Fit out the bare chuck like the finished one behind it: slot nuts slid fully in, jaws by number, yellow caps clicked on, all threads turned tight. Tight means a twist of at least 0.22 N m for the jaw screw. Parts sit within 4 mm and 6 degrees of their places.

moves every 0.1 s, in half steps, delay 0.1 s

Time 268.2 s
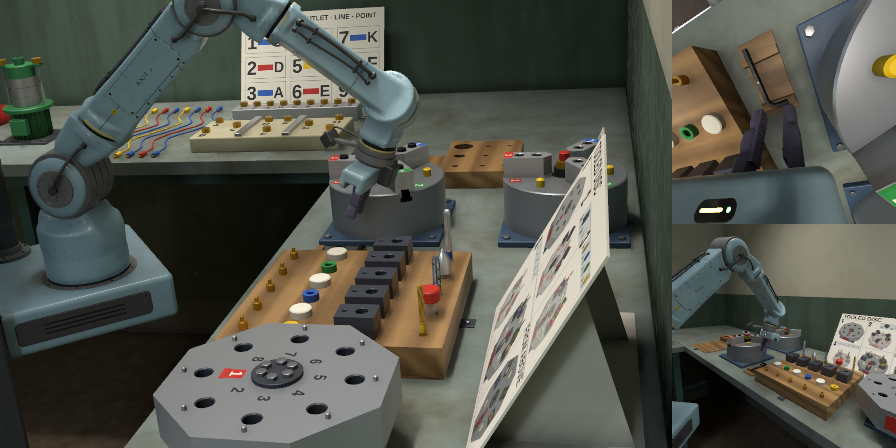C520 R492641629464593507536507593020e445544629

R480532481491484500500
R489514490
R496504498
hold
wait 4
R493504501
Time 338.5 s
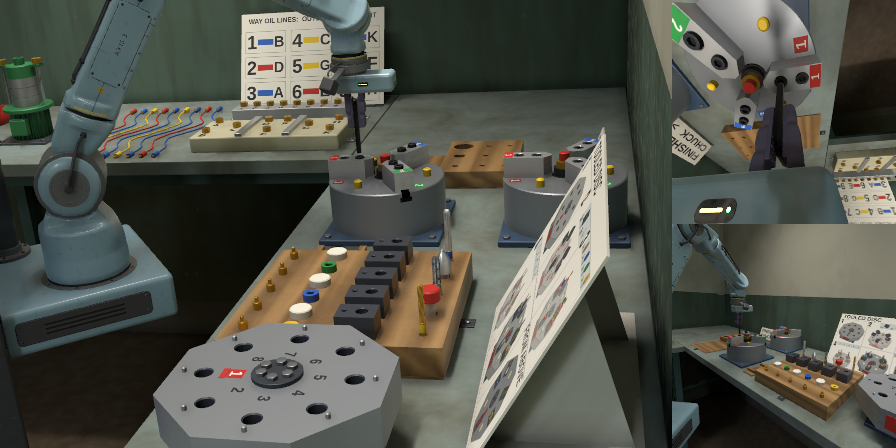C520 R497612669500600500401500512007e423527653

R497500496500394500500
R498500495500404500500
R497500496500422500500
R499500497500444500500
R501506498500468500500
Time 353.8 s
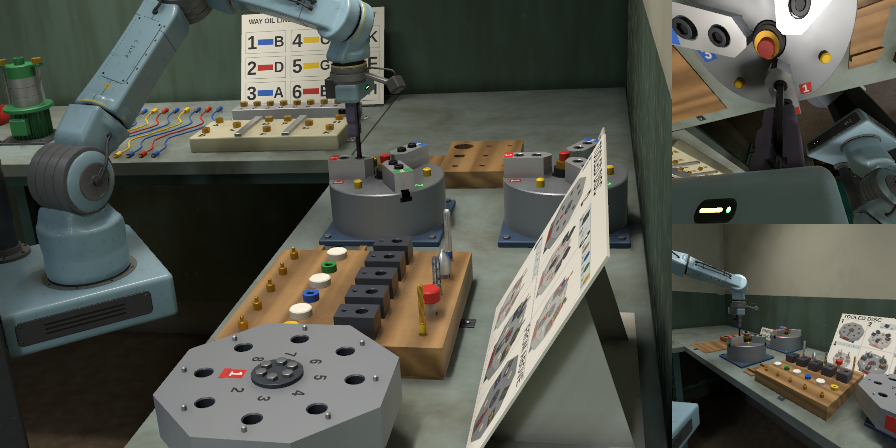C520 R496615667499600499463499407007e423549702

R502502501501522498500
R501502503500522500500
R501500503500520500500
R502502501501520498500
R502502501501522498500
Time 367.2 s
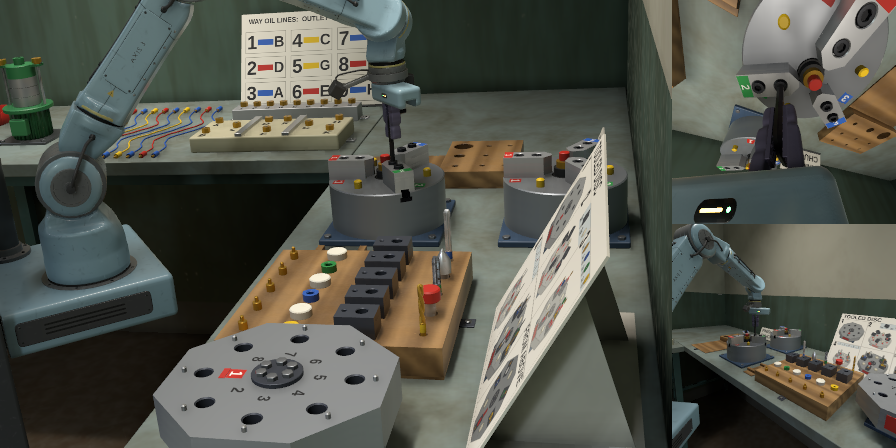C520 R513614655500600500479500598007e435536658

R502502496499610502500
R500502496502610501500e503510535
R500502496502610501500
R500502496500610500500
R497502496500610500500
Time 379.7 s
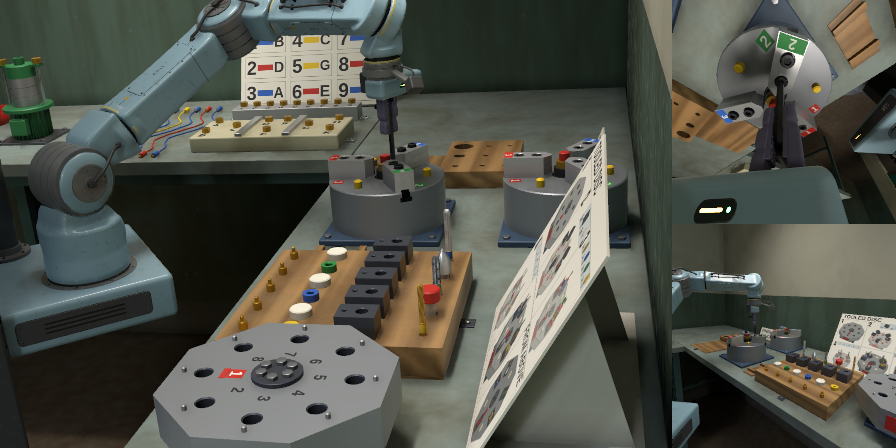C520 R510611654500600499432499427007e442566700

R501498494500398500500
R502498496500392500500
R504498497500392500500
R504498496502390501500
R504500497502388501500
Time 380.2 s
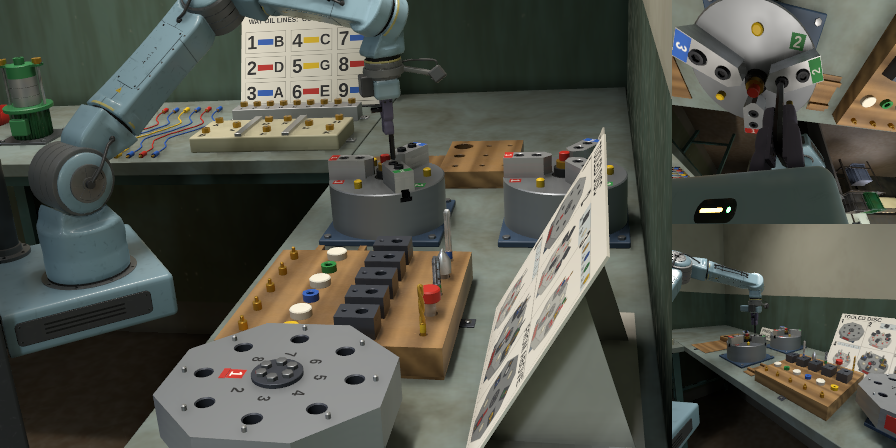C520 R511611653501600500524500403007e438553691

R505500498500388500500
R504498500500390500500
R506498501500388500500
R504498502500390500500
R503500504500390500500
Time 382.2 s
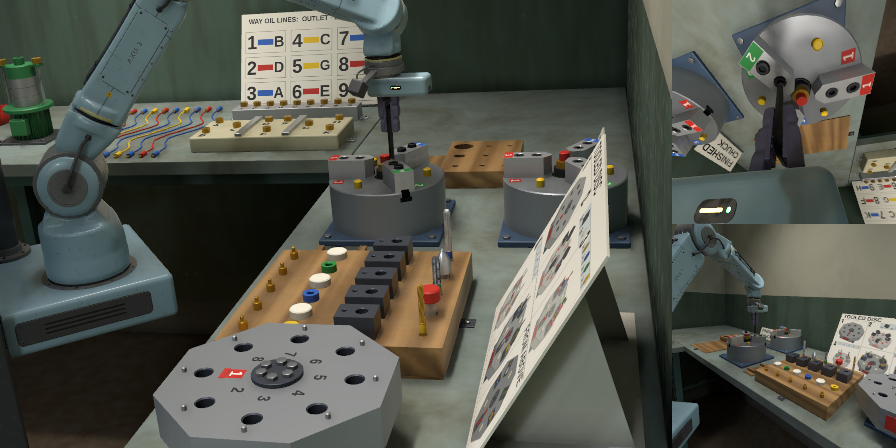C520 R511611655500600499403500523007e434534652

R497500496500396500500
R499500497500414500500
R499498497500434500500
R498502499500458500500
R498508499500480500500
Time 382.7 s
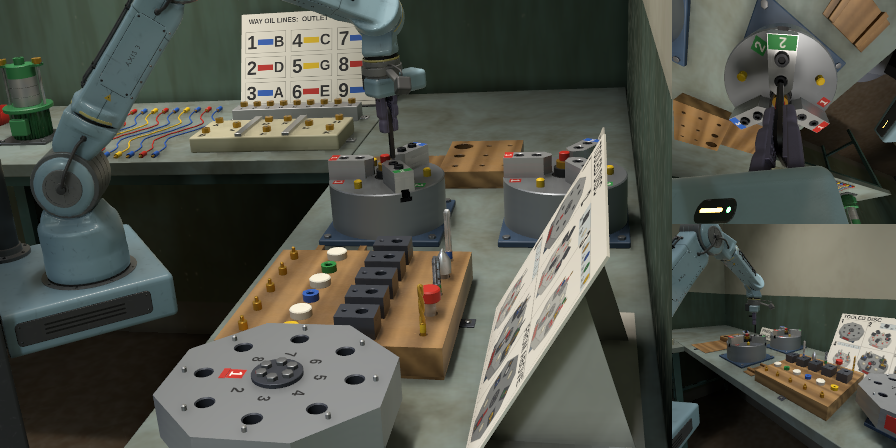C520 R510611654501600499416500446007e433533645

R500510500
R501510498
R500510500500502500500
R500508500500504500500
R500506500500504500500
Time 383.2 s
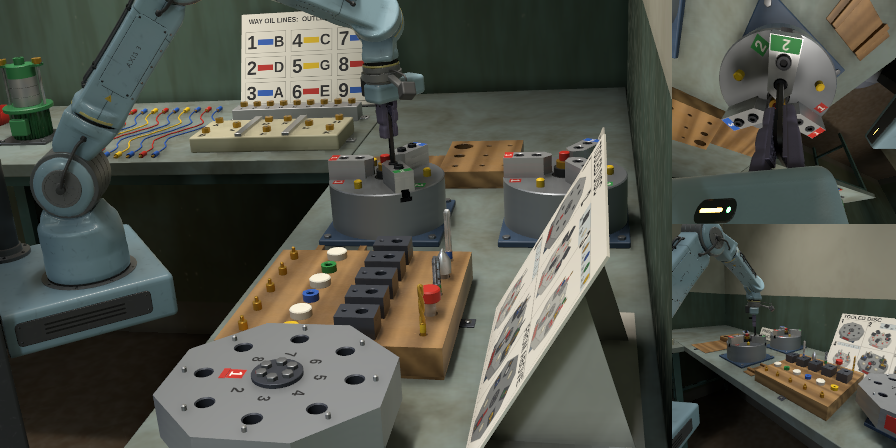C520 R510614654501600499418500442007e434534644

hold
R500500500
hold
R500500500499502502500
R500500500500518500500
R501500503500542500500
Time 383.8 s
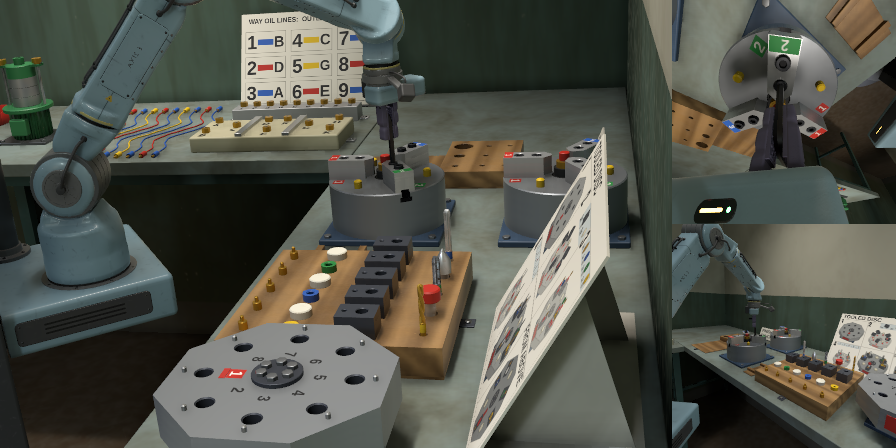C520 R510615654500600499416500445007e434534644

R501500503500568500500
R503500504500590500500
R503500504500604500500
R505500503500608500500
R505500503500610500500
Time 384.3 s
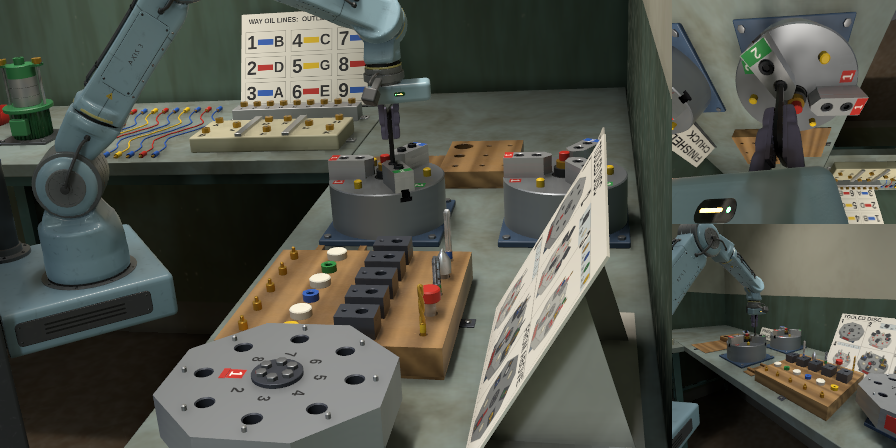C520 R511615655500600499402500519007e434534649

R504500500500610500500e504506538
R504500500500612500500
R504500500499614502500
R504500497499612502500
R504500497500612500500
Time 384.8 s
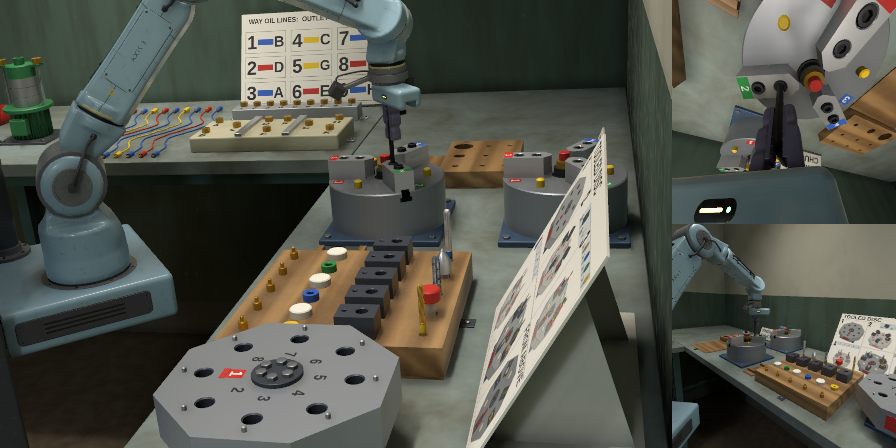C520 R513615655499600499479501598007e435536660

R502500496500614500500
R502500496501612503500
R500500496502612501500
R498500495502612501500
R497502496502612501500
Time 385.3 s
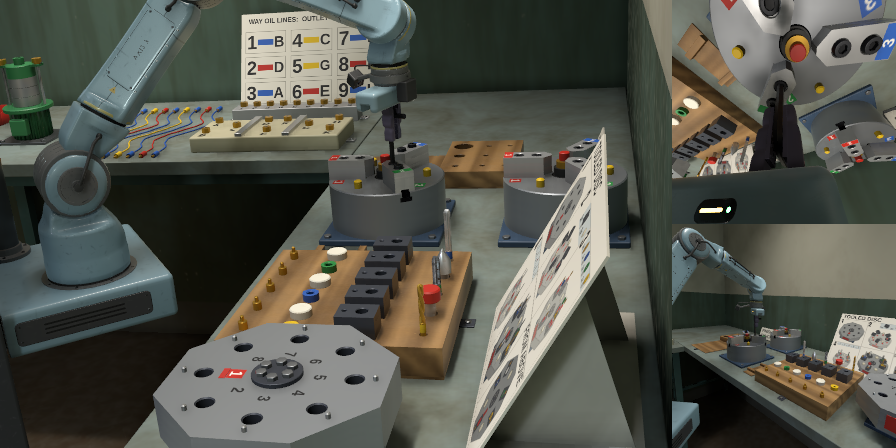C520 R513615654500600500569500572007e436538666

R497502496501612503500e503518539
R496502498501612503500
R496500498502614501500
R494500499500614500500
R493500501500614500500
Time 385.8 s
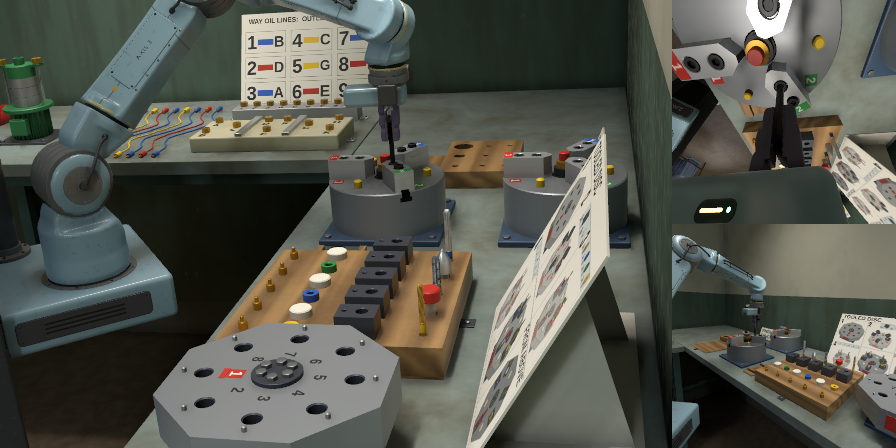C520 R512615652500600500597500474007e437543676

R495502502502612501500
R495502502503612499500e507534548
R496502504501612498500
R496502504500612500500
R497502505500614500500
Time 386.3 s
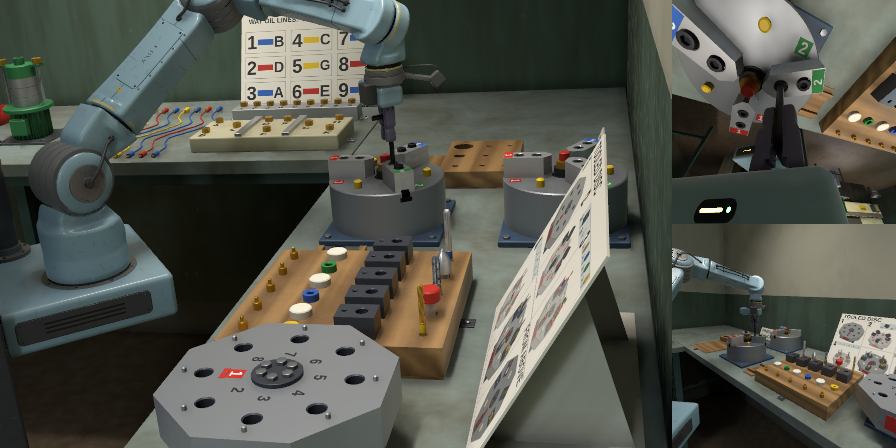C520 R511615653501600499522499403007e438551689

R497502505500612500500
R499502506500612500500
R500502504501604498500
R500502504500590500500
R501502503500568500500e514548521
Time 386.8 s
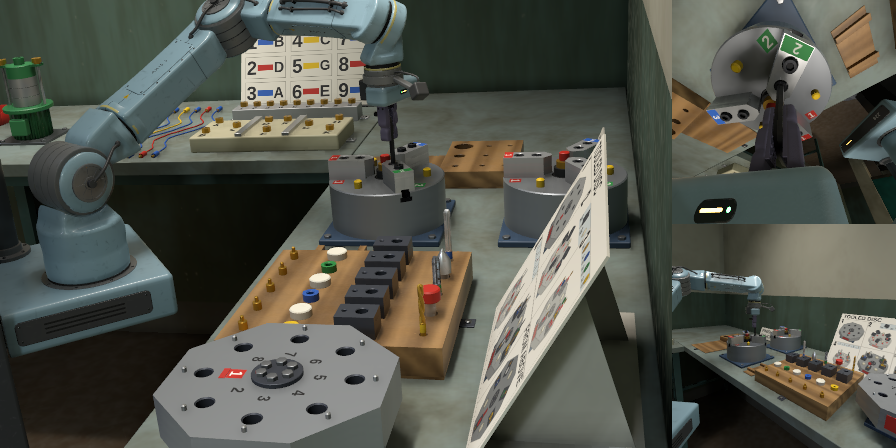C520 R510615654500600499423500436007e442567701

R501496503500536500500e512536513
R500488500500508500500
R499484497500480500500e498490495
R499486497500458500500
R500494496500436500500
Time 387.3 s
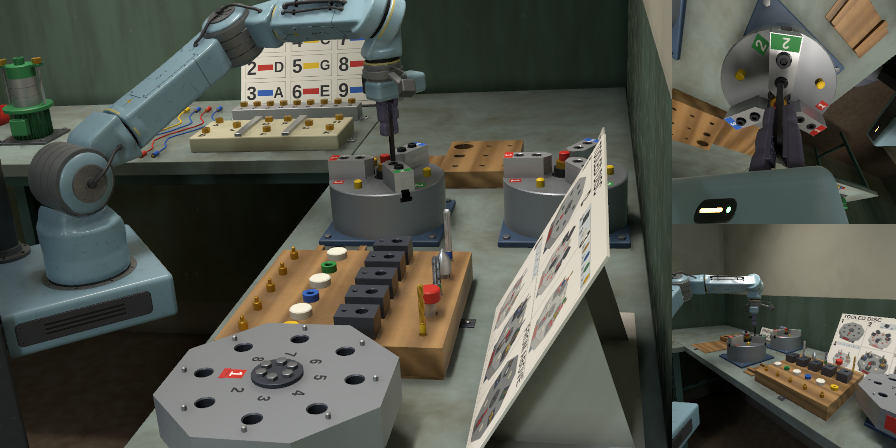C520 R510612654501600499420500440007e444570702

R500498496502416501500
R500500496500402500500e481438466
R501500494500392500500
R503498495500390500500
R504498497500390500500
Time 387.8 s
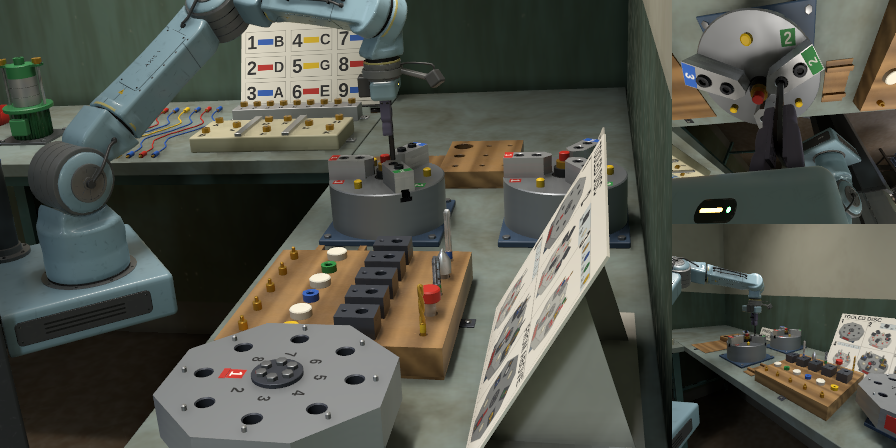C520 R511612653501600500495500400007e439557695

R503498499500390500500
R504498497500388500500
R505498498500388500500
R504498500500390500500
R505500503500388500500
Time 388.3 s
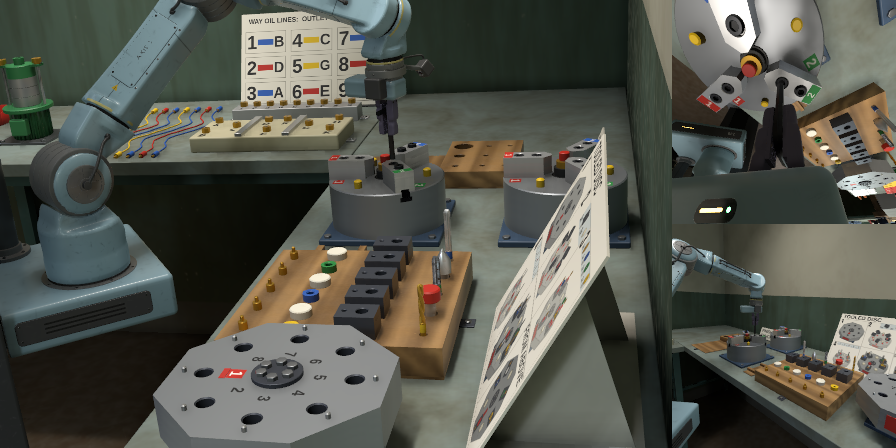C520 R512612653500600500585500447007e436545682

R505500503500388500500
R504498502500388500500e499486466
R501498503500390500500
R502500505498390499500
R502500505498390499500
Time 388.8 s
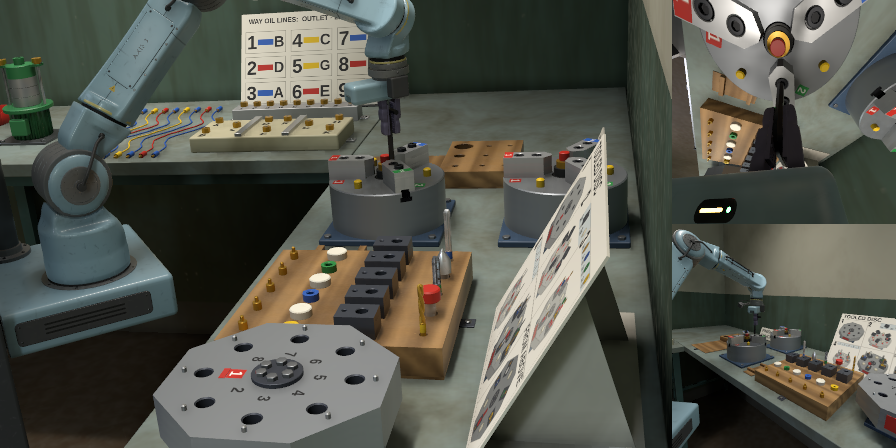C520 R513612654499600501588500548007e436540671

R499498506500388500500
R497498505499388502500
R496498503498390499500
R498500504500390500500
R496500503500388500500
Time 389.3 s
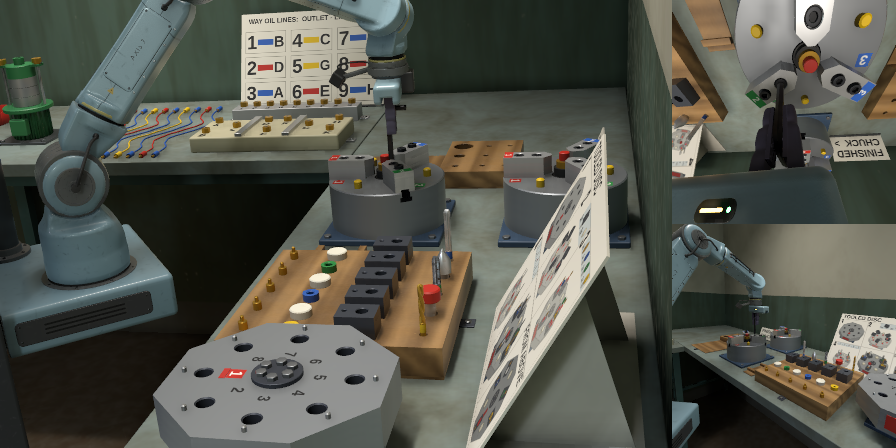C520 R512612655499600499501501600007e435536662

R495500502500390500500
R493500501500388500500
R496500500498388499500
R496500500498388499500
R495498497500390500500
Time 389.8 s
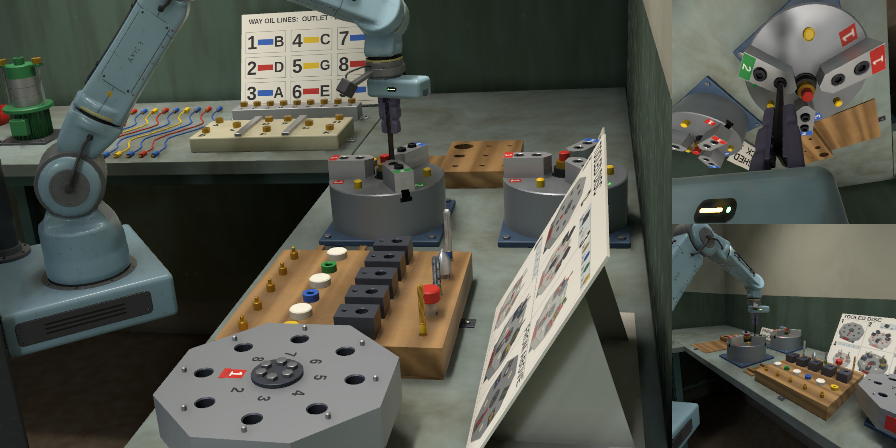C520 R511612655500600498413501549007e434534654

R496500496500392500500
R497500496500394500500
R497500496500410500500
R497500496500430500500
R499502497500454500500
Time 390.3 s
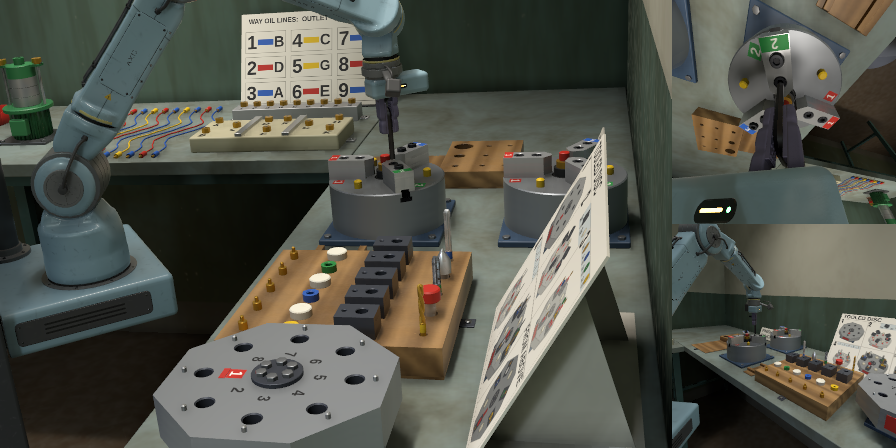C520 R510612654501600499409500460007e433533646

R500506500500476500500
R500510500500492500500
R500510500
R500508500
R500508500500504500500
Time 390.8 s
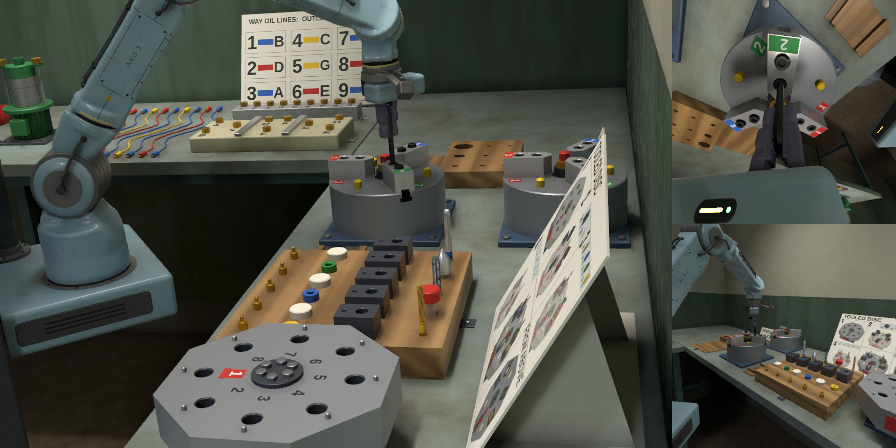C520 R510614654501600499417500445007e434533645

R500508500
hold
R502508501501502503500
hold
R500508500500500500500
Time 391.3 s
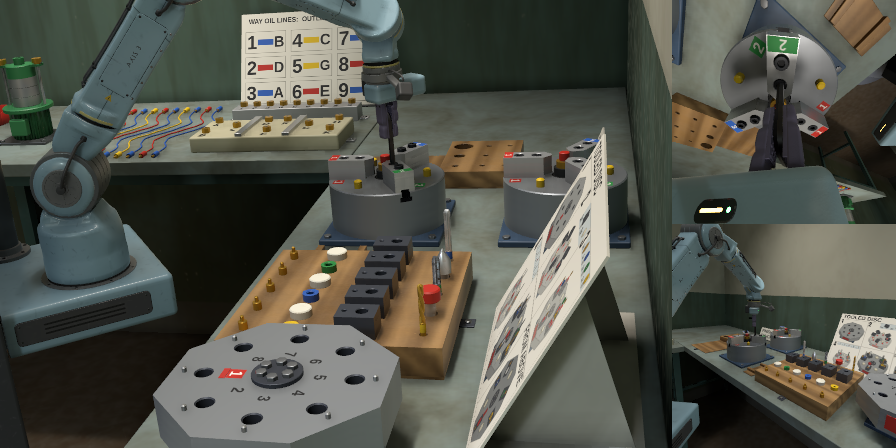C520 R510614654500600499415500447007e434534645

hold
hold
R502506501
R502502501
R500502500500498500500
R499502502500494500500
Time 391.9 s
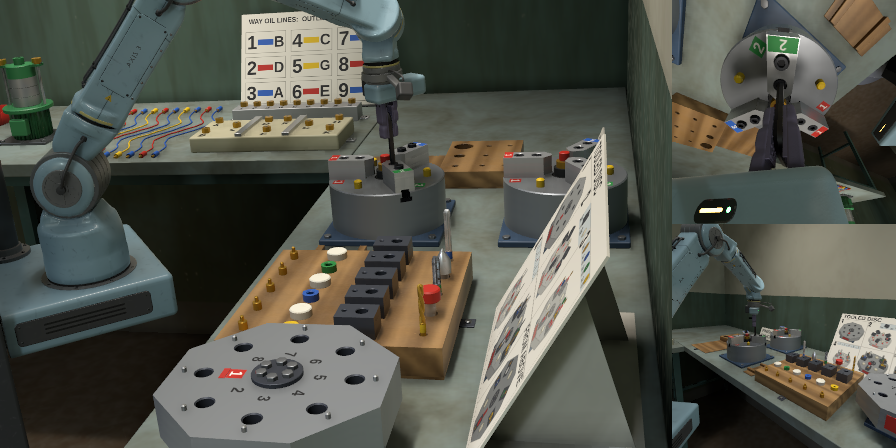C520 R510614654501600499416500446007e434534645

R498500499
R498500499500500500500
R499500497500506500500
R501498498500512500500
R503498499499510502500
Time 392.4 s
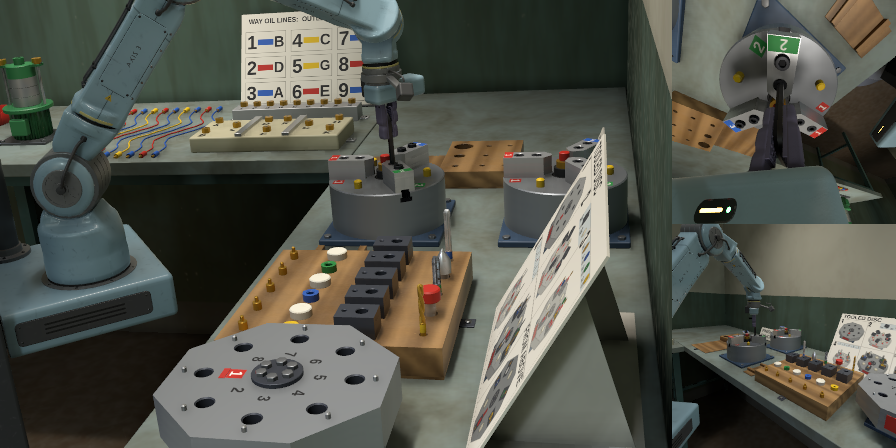C520 R510614654501600499416500446007e434533645

R502500501
R501502503500496500500
R501502503501490498500
R499500502500490500500
R497498501500492500500
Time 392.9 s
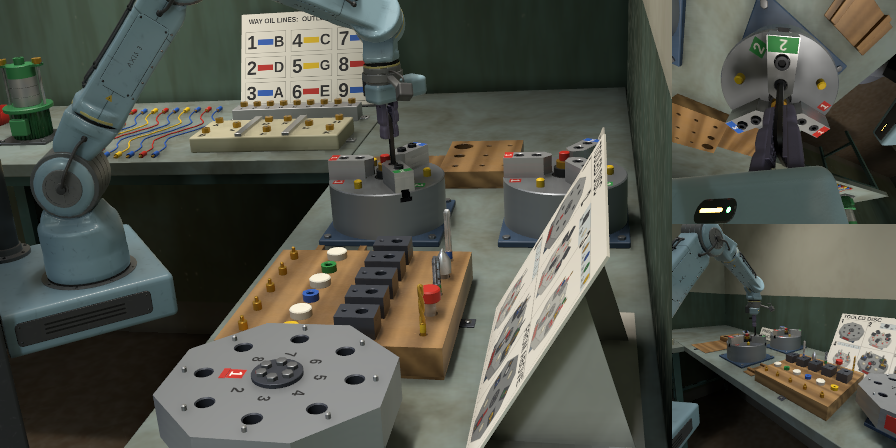C520 R510614654501600499416500446007e434534645

R496500500500498500500
R497500496500508500500
R499500497500512500500
R502500496500510500500e502500510
R501502498500504500500
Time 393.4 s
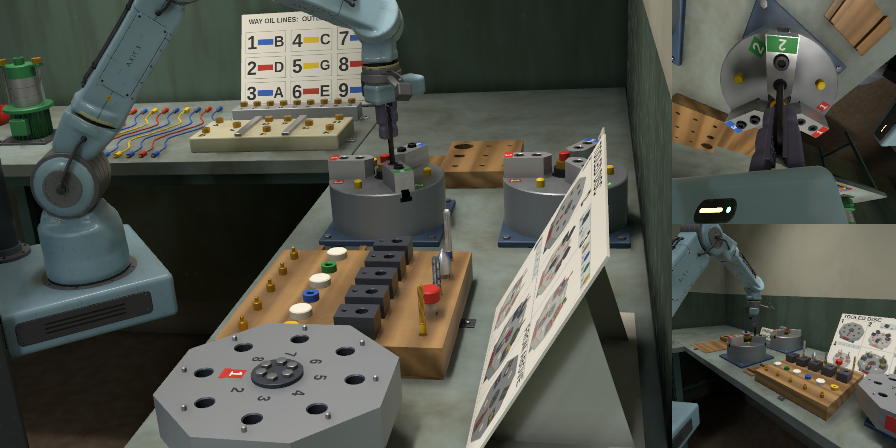C520 R510614654501600499414501449007e434533645

R500504500499496502500
R500504500499492502500
R500502500500496500500
R499500502
hold
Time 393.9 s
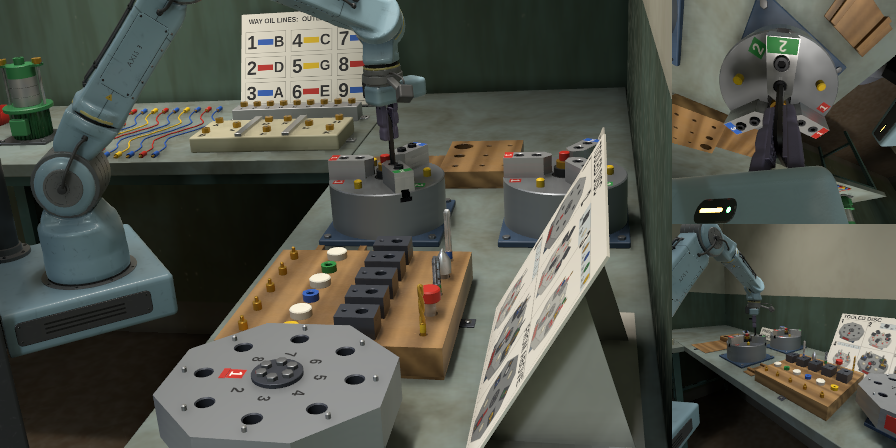C520 R510615654501600499415500447007e434534646

hold
R500500500500504500500
R502500501500522500500
R502500501499544502500
R501500503499572502500
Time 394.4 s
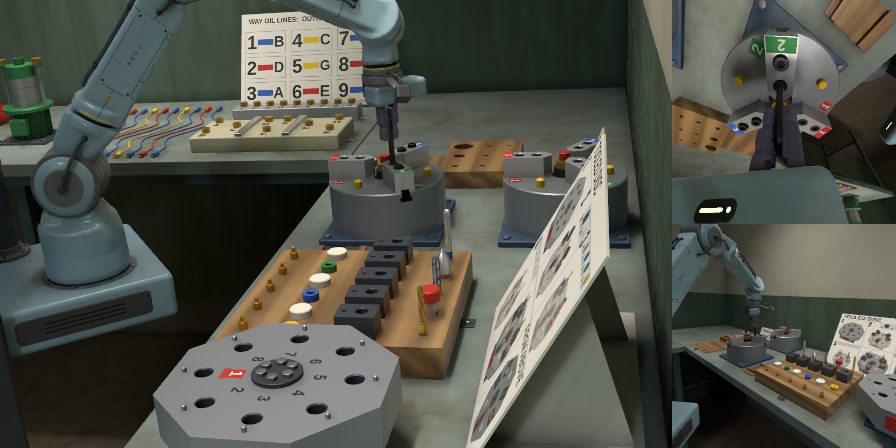C520 R510615654501600499412500453007e434534646

R503500504500594500500
R503502504500604500500
R504502502500610500500
R504502502500610500500
R504500500499612502500
